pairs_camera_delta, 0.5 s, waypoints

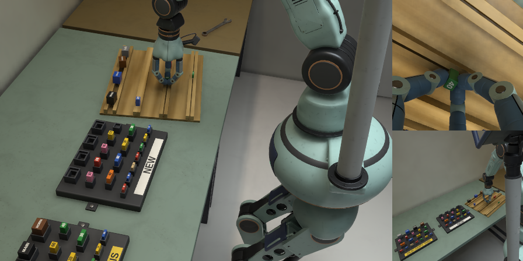R -87 -152 1423, -7 76 65, -1 65 -76, 6, tips 0 -20 146, 6 3 146, -5 3 146. Base. Camera 864, 7 -76 -65

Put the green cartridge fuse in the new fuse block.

position x=-8 y=-12 z=-34 rotation rx=-0.4 ry=+7.3 rz=+6.7 grip=+27 thumb thumb_x=+0 thumb_y=+29 thumb_z=-19 index index_x=-33 index_y=-19 index_z=-34 middle middle_x=+34 middle_y=-19 middle_z=-35 | base forward=+0 left=+0 turn_left=+0.0
